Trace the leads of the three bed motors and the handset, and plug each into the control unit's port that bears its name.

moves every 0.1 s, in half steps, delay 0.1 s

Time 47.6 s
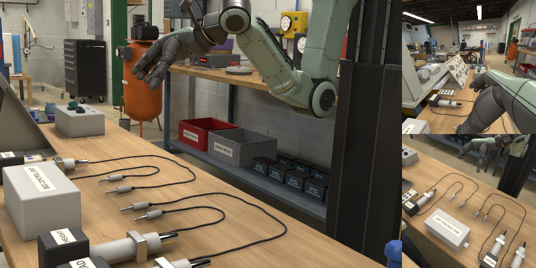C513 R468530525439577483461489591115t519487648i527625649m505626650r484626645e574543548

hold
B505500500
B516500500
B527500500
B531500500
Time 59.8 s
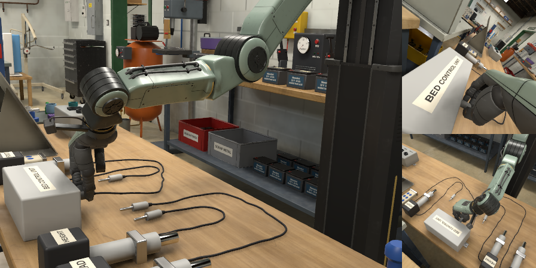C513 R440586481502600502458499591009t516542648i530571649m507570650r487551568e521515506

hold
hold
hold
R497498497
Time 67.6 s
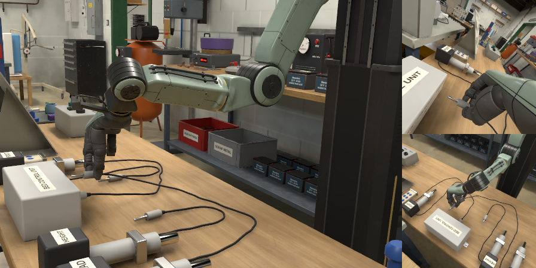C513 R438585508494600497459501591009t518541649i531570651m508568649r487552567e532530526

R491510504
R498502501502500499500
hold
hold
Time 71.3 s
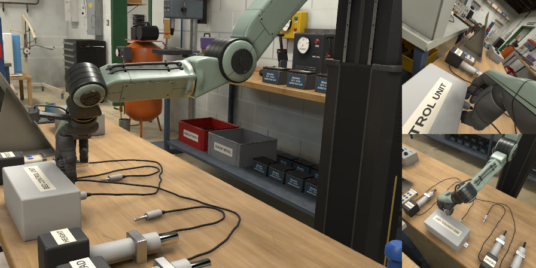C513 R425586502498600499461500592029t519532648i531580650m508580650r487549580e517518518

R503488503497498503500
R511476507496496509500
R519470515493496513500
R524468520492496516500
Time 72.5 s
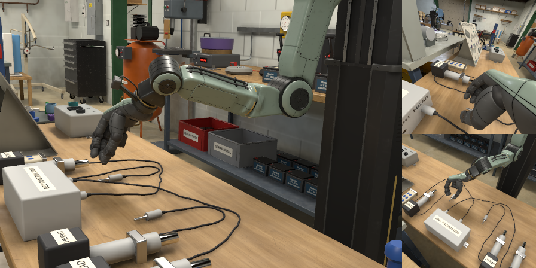C513 R442578523463590477450502586028t519533648i531580650m508580650r487549580e557542543

R553520567488492524500
R552526564490494522500
R541526549491496518500
R527522532493498511500
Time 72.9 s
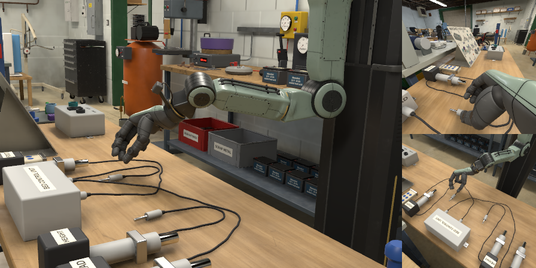C513 R454583537449579466444500583028t519533648i531580650m508580650r487549580e586543553

R511512513497500505500
hold
R500502500
hold
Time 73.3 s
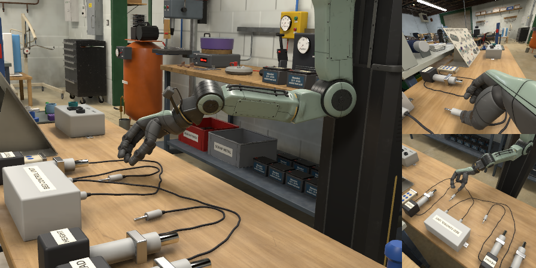C513 R455584539447577464444500583028t519533648i531580650m508580650r487549580e590543554

hold
hold
R497502497503500495500t500502500i500498500m500497500
R493504496509500490500t500505499m500498500r500500499
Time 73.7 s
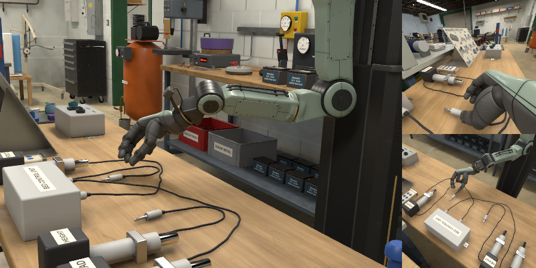C513 R455584539448578465444500583028t519533648i531580650m508580650r487549580e590543554

R489506493513498483500t500500501i500500501m500499500
R486508490516498475500t500502500i500499500m500499500
R484510488519500472500t501511497i499494498m500494498r500500498
R483510485520500470500t501500500i500499500m500499500r500500501
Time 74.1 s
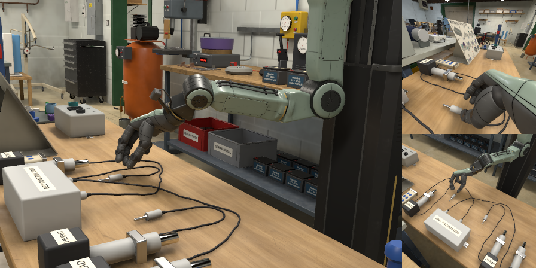C513 R453587537463589475444500583020t520538648i530577649m508577649r487549579e578544551

R484510488520500468500t500497501m500501501r500500501
R484510488520500468500
R484512488519500472500
R486512488519500474500
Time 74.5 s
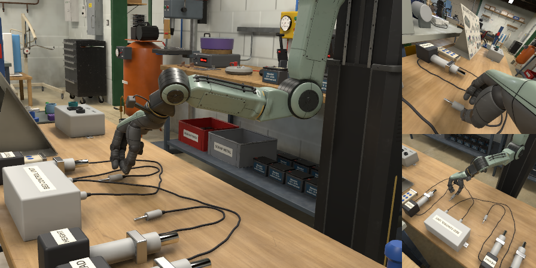C513 R451589535482598488444500583023t520535649i531578650m508577650r487549580e565543547

R490512491514500479500
R493512494510498486500t500502500i500498500m500498500
R495516497507500489500t500506500i500494500m500495500
R495518497504500493500m500495500
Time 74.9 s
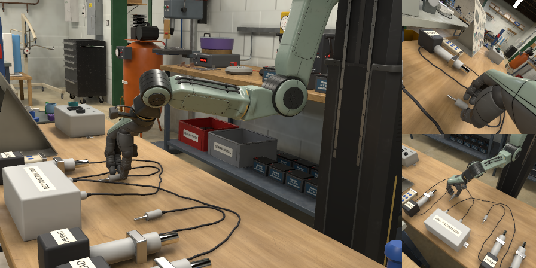C513 R449593534497600498444500583019t520537649i531575650m508575650r487549580e553541542

R496514499503500497500t500505500i500494500m500494500
R498506501t499500500i500499500m500494500
R500504502m500494500
R500504502t500502499i500497499m500499499
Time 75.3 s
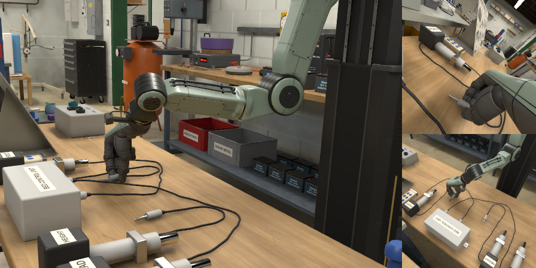C513 R449594534498600499444500583013t519539649i531572651m508569651r487549580e551540542

R500504502t501513497i499493498m500496498r500500499
Rt502523493i498489497m499492496r500500496
Rt503530489i497486495m499488494
Rr500500496
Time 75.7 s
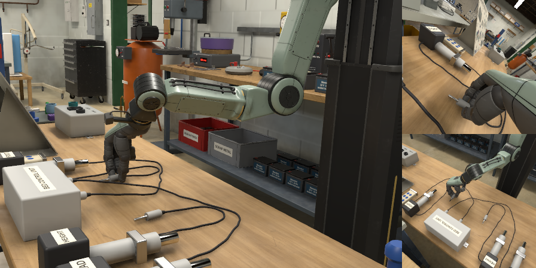C513 R449594534498600499444500583009t519541649i531571650m508568650r487549576e551540542

Ri498485495r500500497
Rm499488494r500500497
Rr500500497
R502494499497500503500r500501497
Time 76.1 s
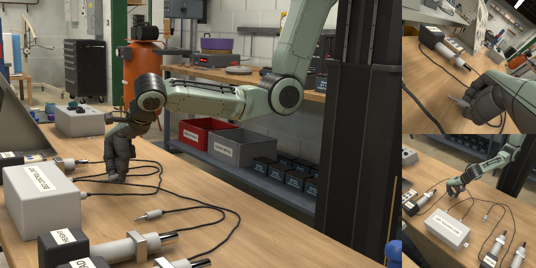C513 R449594534498600499444500583009t519541649i531570650m508568650r487549573e551540542

R503484495494500509500
R504470491490500514500m499487494r500501497
R508460485487500519500
R507458481484502523500
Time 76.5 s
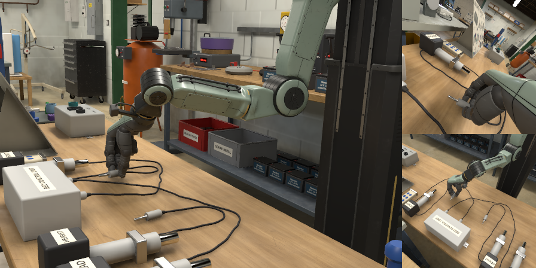C513 R449588532488599492444500583009t519541649i531570651m507568650r487550569e557542544

R508462475484502521500r500501498
R508466459490502516500
R509472440496504507500
R510486420500506498500
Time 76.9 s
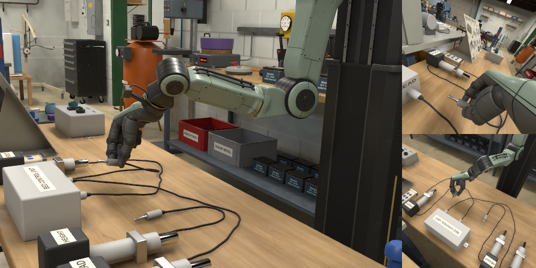C513 R451580523476596485446500584009t519541649i531570651m507568650r487551567e561542544

R511496406501506494500
R511502400504506493500
R511502400504506491500
R513502400504506491500
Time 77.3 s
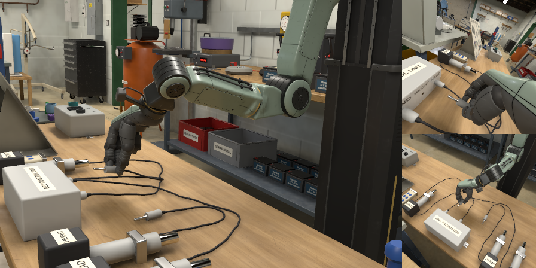C513 R453580504479597488450499586009t519541649i531570651m507568650r487551567e555540537

R512502404504506491500
R510506412504506491500
R508512426505506489500
R505518446506502485500
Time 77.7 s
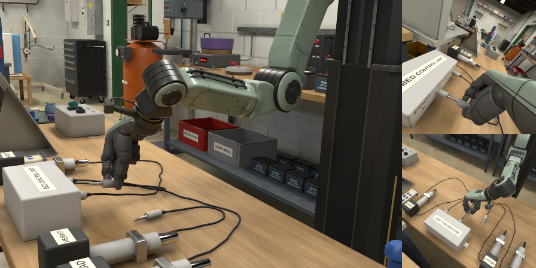C513 R456582482486599494455499589009t519541649i531570651m507568650r487551567e544533520

R501520461507500481500
R500518475506500485500
R500514484503500488500
R500508492
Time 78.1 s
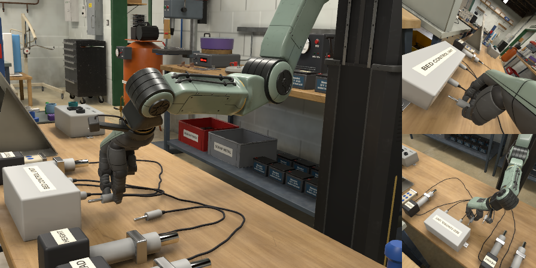C513 R457586476497600499455500589009t519541649i531570651m507568650r487551567e537527512

R500502498500500498500
hold
hold
R490498498500502502500
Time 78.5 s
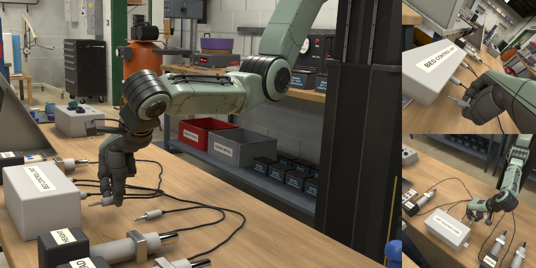C513 R457587476498600499455500589009t519541649i531570651m507568650r487551567e537527511

R484496492498504501500
R482496489
R482500489
R480500489500500502500
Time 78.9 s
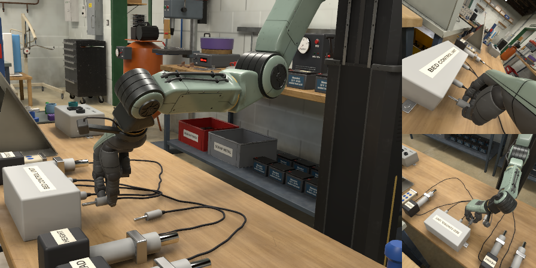C513 R453586474498600498456501590009t519541649i531570651m507568650r487551567e533524509

R482500489
R484498490500502500500
R484498490
R486498490500502498500
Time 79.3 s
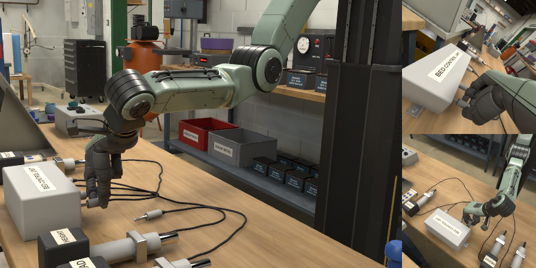C513 R449586472498600499457500590009t518541649i531570650m507568650r487551567e530520506

R488498491
hold
hold
hold
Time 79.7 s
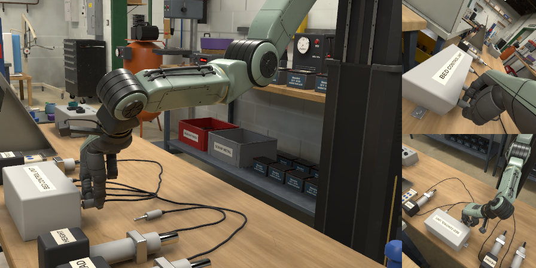C513 R448586471498600499458500591009t518541649i531570651m507568650r487551567e528518504

R489498493500502500500
R483498487
R477496484500502500500
R473498483
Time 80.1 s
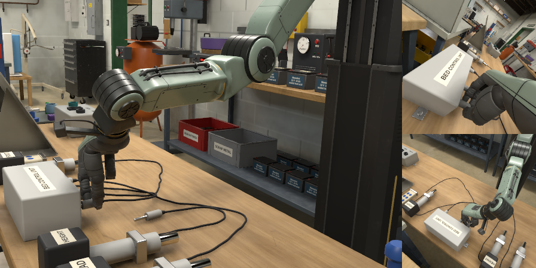C513 R447586470500600500459500591009t516542648i531570650m507569650r487551567e526516502

R479498484
R488496491
hold
R489496493500498502500
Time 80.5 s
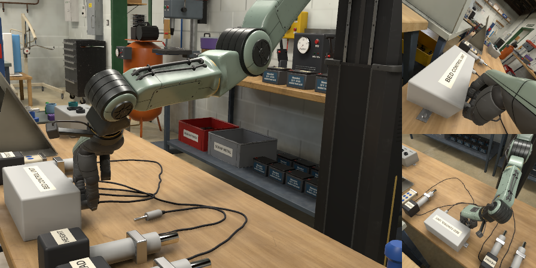C513 R445586469500600500460500592009t517542648i531570650m507569650r487551567e523512500

hold
hold
R495496497
R500498500r500501500
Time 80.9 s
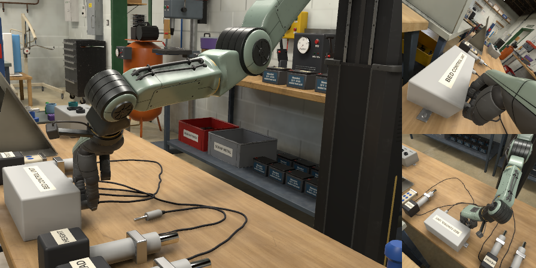C513 R445586469500600500460500591009t517542648i531570650m507569650r487551567e523512500

R500498500t504519493i498491496m500492495r500500503
R500498500t503504498i499502498m501503498r500497507
Rt502493500i500508500m501510500r500497509
Rt502491500i500509500m501511500r500499507
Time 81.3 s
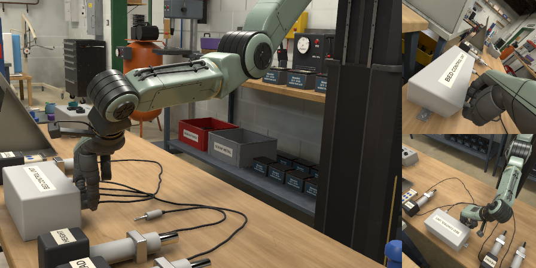C513 R446586469499600500459500591014t518540648i531573649m508573649r487548574e524513501

Rt502490501i500508501r500500506
R500500502t500495500i500503500m500503500
Rt500499500
Rm500499500
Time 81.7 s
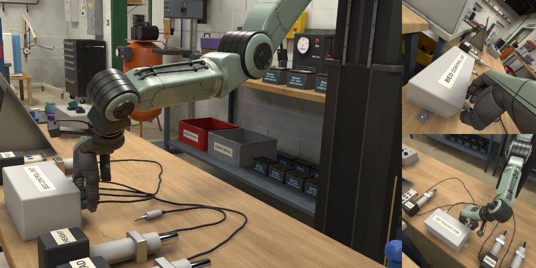C513 R445586469499600500459500591029t520532648i531580650m508580650r487548580e524513501

hold
R500498500
R503488503497498503500
R511478507494496509500
R520474509493496513500
R526472511492494515500
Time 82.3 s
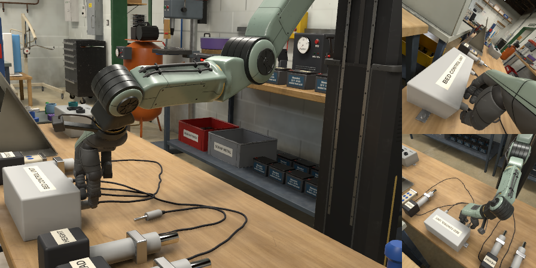C513 R447583470495600497457501590029t520532648i531580650m508580649r487548580e530521506

R528472513490494516500
R538482514489492520500
R549494516488492522500
R559500519486492523500
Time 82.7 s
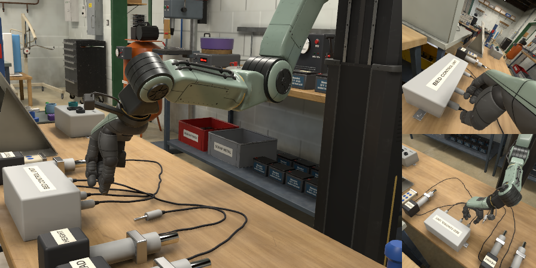C513 R453578472482598488452502588029t520532648i531580650m508580649r487548580e544532517

R567502521485490525500
R573506522485488527500
R573510522483488529500
R575516523483490527500
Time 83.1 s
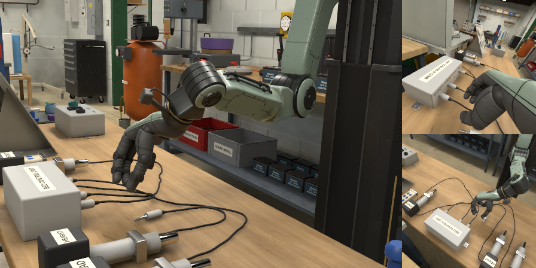C513 R467578476465590476445501584029t520532648i531580650m508580649r487548580e564542535

R576524525484490525500
R570528524486492521500
R553524517490494514500
R534518511494496509500
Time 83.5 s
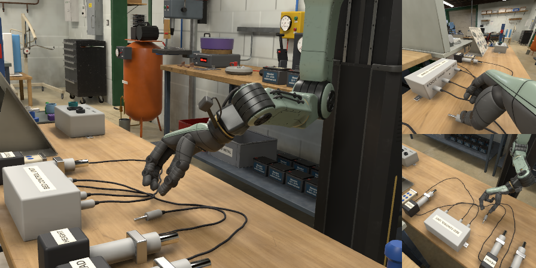C513 R481582480453581465440500580029t520532648i531580650m508580649r487548580e576544550

hold
hold
R500502500
hold
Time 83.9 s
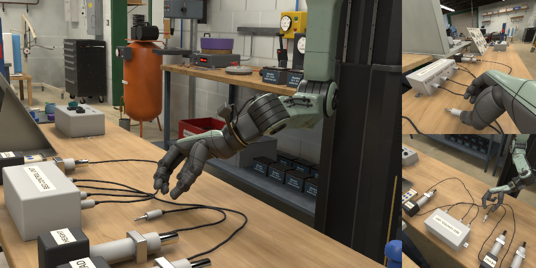C513 R485584482450578462439500579029t520532648i531580650m508580649r487548580e579544555

R500500500502500499500t500502500i500498500m500498500
R497500497506500493500t500504500
R494504492509500488500t500499500i500499500m500500501
R490508489515498481500t500501500i500499500m500499500
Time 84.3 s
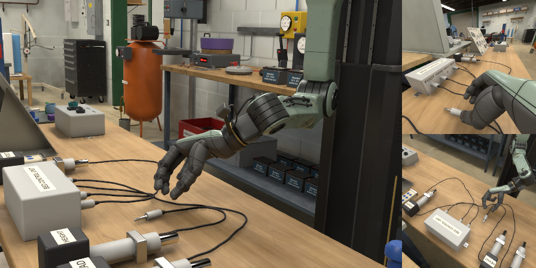C513 R485584481453580464439500579025t520535648i531578650m508578650r487548580e578544552

R486510488518498476500t501509498i499494499m500495499r500500498
R484510488521500472500t500501500i500499500m500499500r500500501
R484510488521500472500i500501500r500500501
R484512488522500470500r500500501
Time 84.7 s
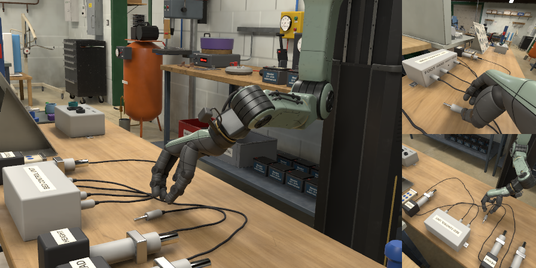C513 R483587479469592476438500579019t520538648i531576650m508576650r487548579e570543541

R486512488524500471500
R488510489521500474500
R490512489518500478500
R492512492515500483500
